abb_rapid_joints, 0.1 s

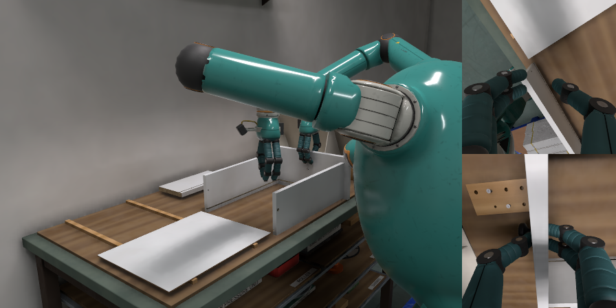R joints 121 73 -111 114 104 -66 -31, 442 -238 122, -1 -2 -100, 3 100 -2, 9, tips 0 -12 145, 12 15 145, -12 15 146. L joints 113 59 -85 123 -76 85 51, 363 121 169, -5 10 -99, 82 -57 -10, 33, tips 0 26 144, 12 -24 146, -12 -24 146. Torso joints 451. Base. Camera -258 976 480, 64 -73 -24, -76 -65 -3
T_ROB_R: MoveAbsJ [120.6,73.2,-111.3,113.5,103.6,-65.9,-31.0], vmax, fine, tool0;
T_ROB_R: g_MoveTo 9.3;
T_ROB_R: Set_thumb [0.0,-11.6,144.7];
T_ROB_R: Set_index [11.5,14.9,145.4];
T_ROB_R: Set_middle [-11.5,14.7,145.7];
T_ROB_L: MoveAbsJ [113.1,59.0,-84.7,123.0,-76.1,85.1,51.2], vmax, fine, tool0;
T_ROB_L: g_MoveTo 33.5;
T_ROB_L: Set_thumb [0.0,26.5,144.4];
T_ROB_L: Set_index [11.5,-24.0,145.9];
T_ROB_L: Set_middle [-11.5,-24.2,145.6];
Set_torso [451.4];
Set_base [0.0,0.0,0.0];

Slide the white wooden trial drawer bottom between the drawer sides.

T_ROB_R: MoveAbsJ [121.0,73.5,-111.2,113.8,103.7,-66.2,-31.1], vmax, fine, tool0;
T_ROB_R: g_MoveTo 0.0;
T_ROB_R: Set_thumb [0.0,17.4,127.6];
T_ROB_R: Set_index [11.5,-11.0,131.6];
T_ROB_R: Set_middle [-11.5,-8.7,133.8];
T_ROB_L: MoveAbsJ [114.5,59.3,-85.7,127.2,-76.8,80.0,72.1], vmax, fine, tool0;
T_ROB_L: g_MoveTo 39.6;
T_ROB_L: Set_thumb [0.0,29.0,145.6];
T_ROB_L: Set_index [11.5,-27.6,147.3];
T_ROB_L: Set_middle [-11.5,-28.2,147.0];
Set_torso [450.3];
Set_base [0.1,0.0,0.0];
